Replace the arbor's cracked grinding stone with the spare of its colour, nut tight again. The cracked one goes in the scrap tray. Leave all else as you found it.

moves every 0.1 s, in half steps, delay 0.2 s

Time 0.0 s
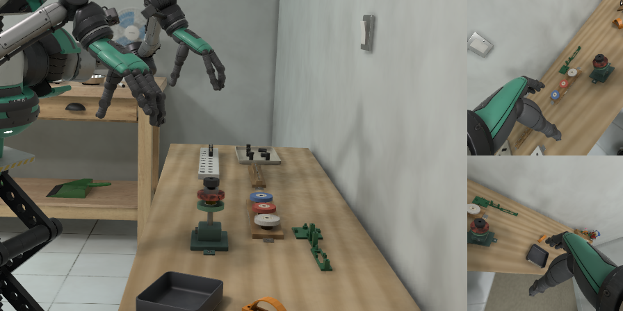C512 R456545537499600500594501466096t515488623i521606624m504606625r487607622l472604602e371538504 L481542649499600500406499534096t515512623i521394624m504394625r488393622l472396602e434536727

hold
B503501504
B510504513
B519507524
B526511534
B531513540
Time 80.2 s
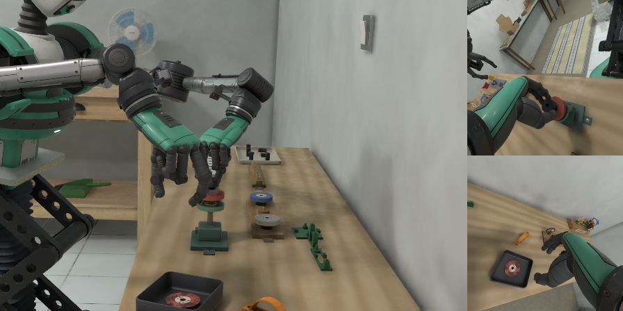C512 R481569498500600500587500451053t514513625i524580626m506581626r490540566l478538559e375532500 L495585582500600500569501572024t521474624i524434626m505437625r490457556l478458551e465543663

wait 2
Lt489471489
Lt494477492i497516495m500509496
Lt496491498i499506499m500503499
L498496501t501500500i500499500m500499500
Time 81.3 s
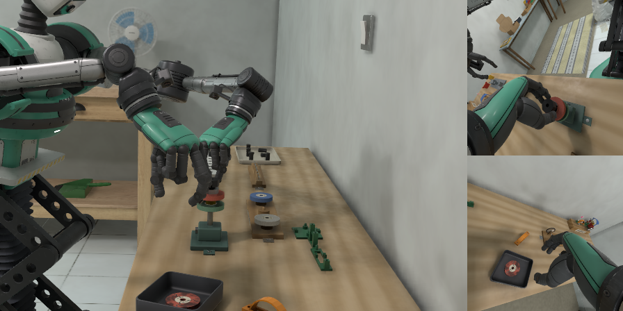C512 R481569498500600500587500451053t514513625i524580626m506581626r490540566l478538559e375532500 L495585582500600500569501572029t521477624i524432626m505434625r490457556l478458551e465543663

L502462506t496512500i499487499m501485500l501502505
L504450522500492500500t497515500i499485499m501483500r500501507l500501503
L504448542500482500500t498511500l501503504
L509452568500474500500r500500504l501502503
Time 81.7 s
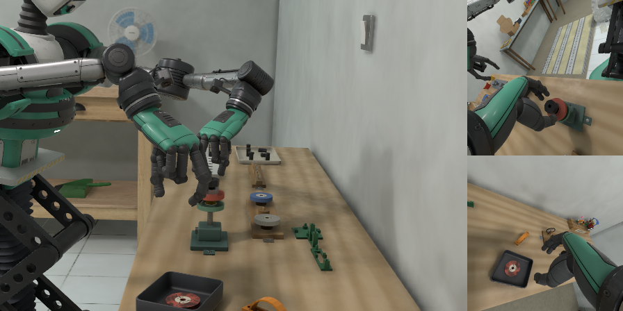C512 R481569498500600500587500451053t514513625i524580626m506581626r490540566l478538559e375532500 L495580583500600500569501572048t518485625i524421626m506422625r490459559l478459553e465541663

L512460586500470500500t499502500m500498500r500500502e509494606
L513466590500468500500r500500502l500500502
L513468588501470502500
L512474576503474500500
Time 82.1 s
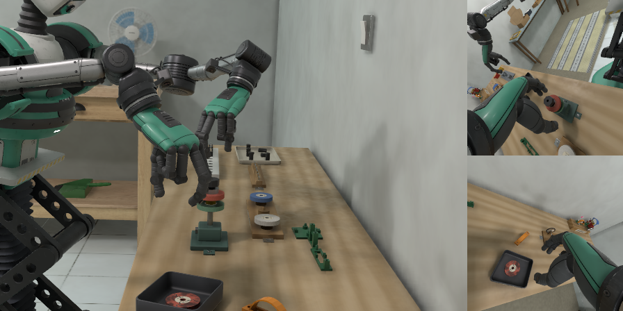C512 R481569498500600500587500451053t514513625i524580626m506581626r490540566l478538559e375532500 L497570595500600499556500583069t516495625i523411625m506411625r490459565l479462558e468540681

L508478564503478500500l500499501
L506482548500482500500
L505486536500488500500
L503494520501494502500
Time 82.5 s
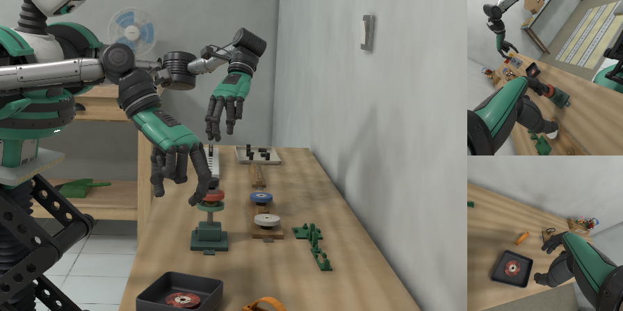C512 R481569498500600500587500451053t514513625i524580626m506581626r490540566l478538559e375532500 L499564612500600500538500593070t515496625i523411625m506411625r490459566l479461559e466539699

hold
hold
L500498500500500500500
L500498500
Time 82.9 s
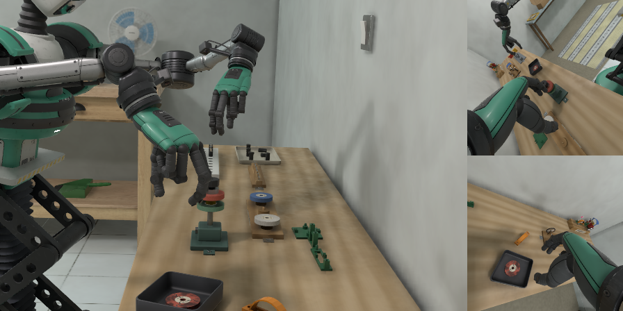C512 R481569498500600500587500451053t514513625i524580626m506581626r490540566l478538559e375532500 L500563617500600500532500595070t515496625i523411625m506411625r490459566l479461560e465539703

hold
hold
hold
hold
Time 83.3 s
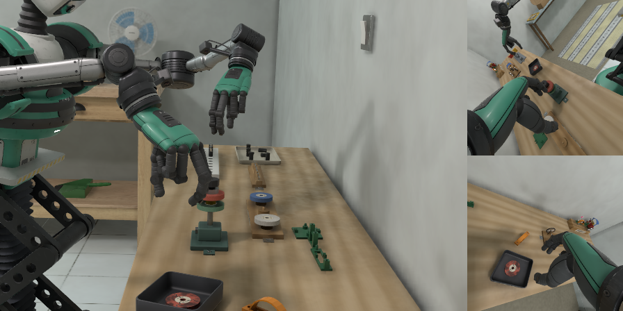C512 R481569498500600500587500451053t514513625i524580626m506581626r490540566l478538559e375532500 L500562617500600500532500595070t515496625i523411625m506411625r490459566l479461560e465539703

hold
hold
hold
hold
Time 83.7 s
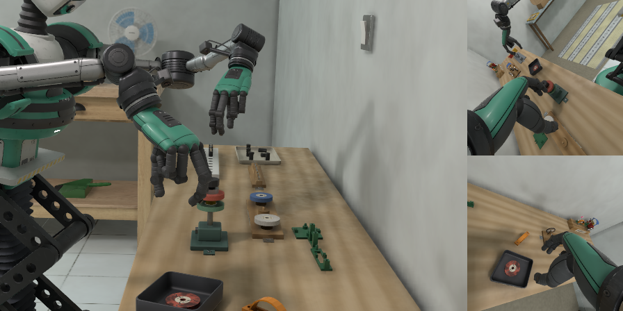C512 R481569498500600500587500451053t514513625i524580626m506581626r490540566l478538559e375532500 L500563617500600500532500595070t515496625i523411625m506411625r490459566l479461560e465539703

done
